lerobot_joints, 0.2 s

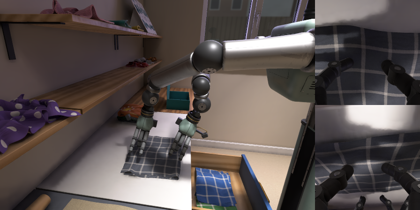R joints 83 -1 -111 91 -69 -31 91, 515 61 810, 41 1 -91, -1 100 1, 41, tips 0 -30 145, 23 102 129, 0 28 146, -23 98 133. L joints 88 3 -122 53 -57 8 -124, 684 67 808, 18 0 -98, 0 -100 0, 40, tips 0 30 145, 23 -101 130, 0 -28 146, -23 -100 132. Torso joints 744. Base. Camera 467 831 1268, 17 -93 -32, -98 -19 2
{"right_j1.pos": 83.2, "right_j2.pos": -0.5, "right_j3.pos": -111.4, "right_j4.pos": 90.9, "right_j5.pos": -68.7, "right_j6.pos": -31.5, "right_j7.pos": 90.7, "right_grip.pos": 32, "right_thumb_x.pos": 0.0, "right_thumb_y.pos": -30.1, "right_thumb_z.pos": 144.9, "right_index_x.pos": 23.0, "right_index_y.pos": 102.3, "right_index_z.pos": 129.0, "right_middle_x.pos": 0.0, "right_middle_y.pos": 28.4, "right_middle_z.pos": 146.3, "right_ring_x.pos": -23.0, "right_ring_y.pos": 98.3, "right_ring_z.pos": 132.9, "left_j1.pos": 87.8, "left_j2.pos": 2.6, "left_j3.pos": -121.6, "left_j4.pos": 52.9, "left_j5.pos": -56.6, "left_j6.pos": 7.7, "left_j7.pos": -123.5, "left_grip.pos": 32, "left_thumb_x.pos": 0.0, "left_thumb_y.pos": 29.8, "left_thumb_z.pos": 145.1, "left_index_x.pos": 23.0, "left_index_y.pos": -101.4, "left_index_z.pos": 130.4, "left_middle_x.pos": 0.0, "left_middle_y.pos": -28.2, "left_middle_z.pos": 146.4, "left_ring_x.pos": -23.0, "left_ring_y.pos": -100.0, "left_ring_z.pos": 131.5, "t1.pos": 744.4, "forward.pos": 0.0, "left.pos": 0.0, "turn_left.pos": 0.0}

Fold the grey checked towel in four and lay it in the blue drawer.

{"right_j1.pos": 82.9, "right_j2.pos": -0.6, "right_j3.pos": -111.6, "right_j4.pos": 90.7, "right_j5.pos": -68.4, "right_j6.pos": -31.7, "right_j7.pos": 90.6, "right_grip.pos": 33, "right_thumb_x.pos": 0.0, "right_thumb_y.pos": -30.2, "right_thumb_z.pos": 144.8, "right_index_x.pos": 23.0, "right_index_y.pos": 102.3, "right_index_z.pos": 128.9, "right_middle_x.pos": 0.0, "right_middle_y.pos": 29.2, "right_middle_z.pos": 146.2, "right_ring_x.pos": -23.0, "right_ring_y.pos": 102.4, "right_ring_z.pos": 128.9, "left_j1.pos": 87.5, "left_j2.pos": 2.7, "left_j3.pos": -121.7, "left_j4.pos": 52.8, "left_j5.pos": -56.3, "left_j6.pos": 7.6, "left_j7.pos": -123.6, "left_grip.pos": 32, "left_thumb_x.pos": 0.0, "left_thumb_y.pos": 30.0, "left_thumb_z.pos": 145.0, "left_index_x.pos": 23.0, "left_index_y.pos": -103.0, "left_index_z.pos": 129.5, "left_middle_x.pos": 0.0, "left_middle_y.pos": -28.3, "left_middle_z.pos": 146.5, "left_ring_x.pos": -23.0, "left_ring_y.pos": -102.9, "left_ring_z.pos": 128.7, "t1.pos": 744.2, "forward.pos": 0.0, "left.pos": 0.0, "turn_left.pos": 0.0}
